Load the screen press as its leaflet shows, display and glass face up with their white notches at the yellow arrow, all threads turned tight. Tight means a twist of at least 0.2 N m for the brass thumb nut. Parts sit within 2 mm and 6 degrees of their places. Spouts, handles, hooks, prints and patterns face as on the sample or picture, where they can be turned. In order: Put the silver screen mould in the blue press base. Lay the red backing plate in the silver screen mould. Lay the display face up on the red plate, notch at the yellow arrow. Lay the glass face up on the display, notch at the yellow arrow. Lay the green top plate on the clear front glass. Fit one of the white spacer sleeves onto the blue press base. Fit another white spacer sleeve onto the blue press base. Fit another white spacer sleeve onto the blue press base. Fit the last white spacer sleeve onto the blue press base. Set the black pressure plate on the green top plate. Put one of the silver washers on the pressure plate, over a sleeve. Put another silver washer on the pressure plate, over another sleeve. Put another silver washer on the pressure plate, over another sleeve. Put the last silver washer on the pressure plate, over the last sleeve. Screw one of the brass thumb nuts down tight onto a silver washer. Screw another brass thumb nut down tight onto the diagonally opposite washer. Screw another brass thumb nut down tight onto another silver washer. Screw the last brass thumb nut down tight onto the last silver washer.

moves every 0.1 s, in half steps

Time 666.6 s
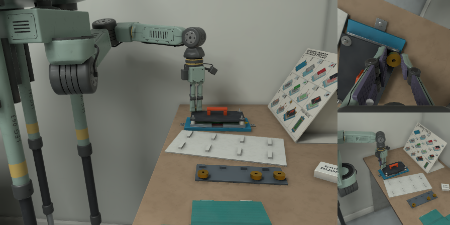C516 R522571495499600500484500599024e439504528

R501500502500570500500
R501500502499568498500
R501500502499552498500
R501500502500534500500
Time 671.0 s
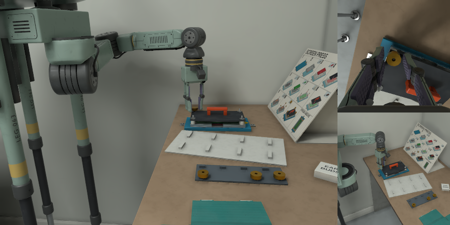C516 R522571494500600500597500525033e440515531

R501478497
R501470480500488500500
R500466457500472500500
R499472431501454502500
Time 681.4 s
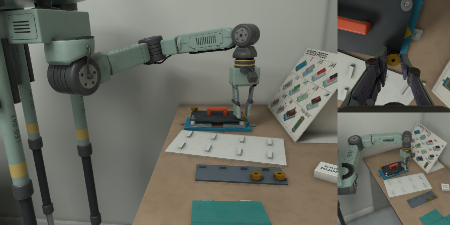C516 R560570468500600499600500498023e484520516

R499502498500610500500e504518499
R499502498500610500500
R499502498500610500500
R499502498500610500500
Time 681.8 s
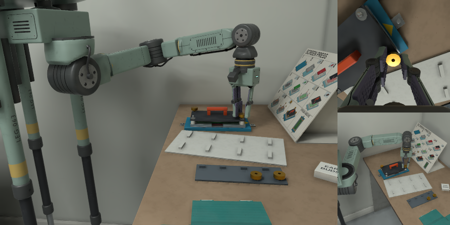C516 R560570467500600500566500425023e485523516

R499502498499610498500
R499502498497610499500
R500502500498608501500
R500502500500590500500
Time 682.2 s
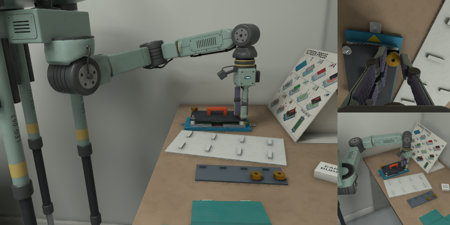C516 R560570467500600500499500400023e485524516

R500502500499566498510
R500502500499538498509
R500502500500512500500
hold
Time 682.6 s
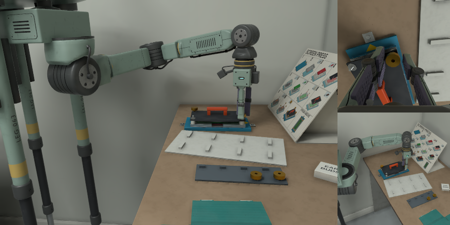C516 R560570467500600500459500409032e485525516

R500498500500494500500
R500498500500474500500
R500500500500448500500
R500500500500420500500
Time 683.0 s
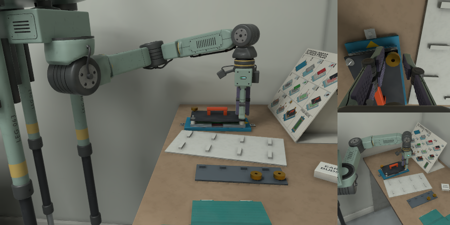C516 R560570467500600500472500404032e485524516

R500500500500400500500e500500500
R500500500500392500500
R502502499498392501500
R503500501499388503500
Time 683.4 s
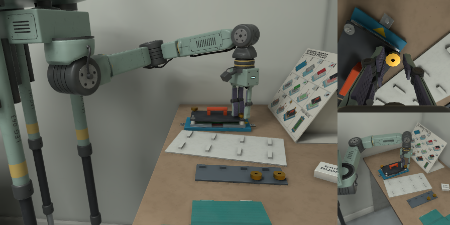C516 R560570467500600500544500410032e485524516

R501500502501390502500
R500500500500390500500
R500500500500390500500
R500500500500388500500
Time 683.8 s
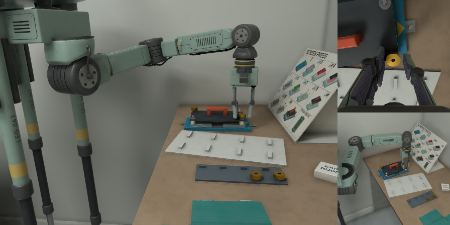C516 R560570467500600499599500483032e485521516

R500500500501390502500
R499498503501388502500
R501498502500390500500e498496501
R500500500500390500500
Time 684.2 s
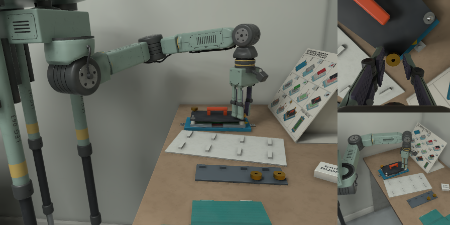C516 R560570468499600500585501553032e484519516

R497502499500390500500
R498502501500390500500
R500500500500392500500
R500498500501390502500
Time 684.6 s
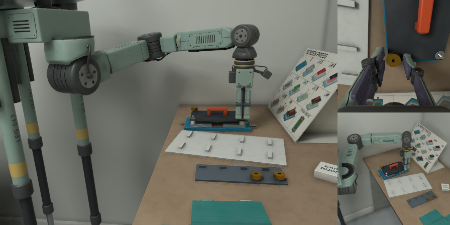C516 R560570468500600499507501600032e483516516

R498500501501390502500
R500500500500390500500
R500498500500390500500
R497500499500388500500
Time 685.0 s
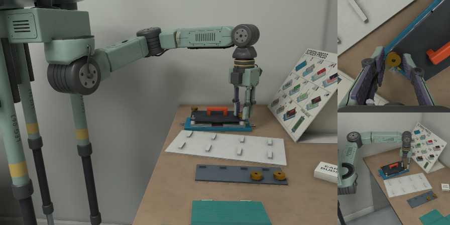C516 R560570468500600500431500572032e483512515

R500500500500390500500
R500500500500390500500
R500500500501392502500
R499500498501392502500e498482494
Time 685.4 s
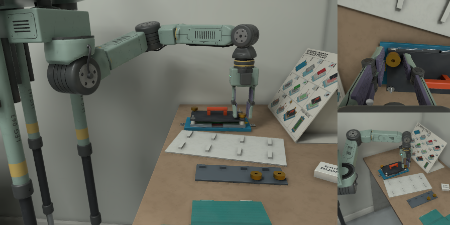C516 R560570468500600500400500497032e482507514

R499500498500394500500
R502500499500410500500
R500498500500432500500
R500500500500462500500
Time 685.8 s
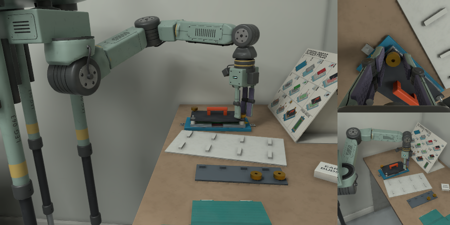C516 R560570467500600500423500436032e482503513

R500500500
hold
hold
R500500500500502500486
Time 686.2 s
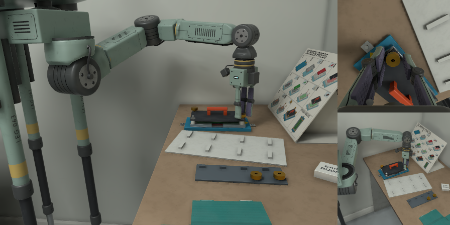C516 R560570467500600500427500432032e482502513

R500500500500506500500
R500500500500526500500
R500500500500550500500
R498500501498580501500
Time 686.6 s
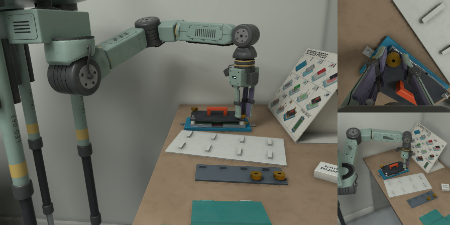C516 R560570467500600500411500455024e482504513

R498500501497600499500
R498500501499606498491e501528509
R498500501500610500500
R498500501500612500500
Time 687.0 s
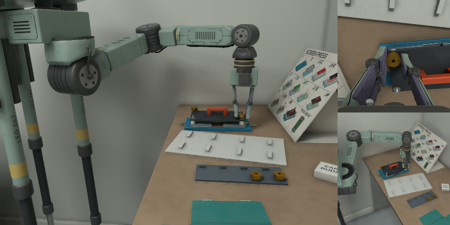C516 R560570468500600499406500534023e483509514

R500500500500612500500
R501500502500608500500
R501500502499610498500
R501500502499612498500
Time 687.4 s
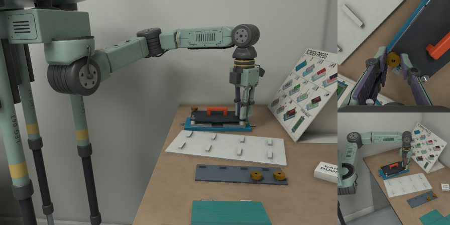C516 R560570468500600500461500592023e483513515

R500500500499614498500
R502500499499610498500
R502500499499610498500
R502500499500612500500
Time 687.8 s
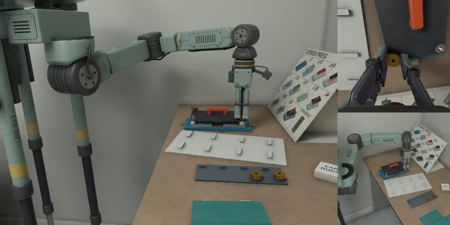C516 R560570468500600500543500591023e484516516

R502500499500610500500e507524500
R502500499497610499500
R502500499497610499500
R502500499500612500500
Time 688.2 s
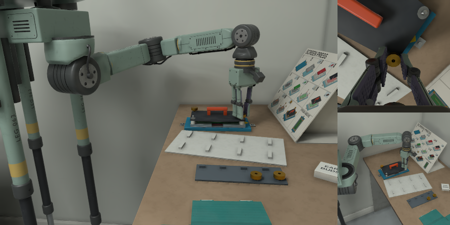C516 R560570468500600499592500540023e484520516

R501500497500612500500
R501500497499612498500
R501500497499610498500
R499500498499610498500
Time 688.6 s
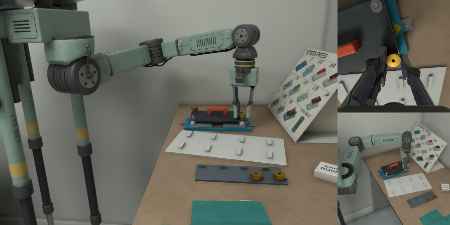C516 R560570468500600500586500449023e485522516

R499500498499610498500
R499500498498610501500
R499500498498612501500
R499500498499610498500
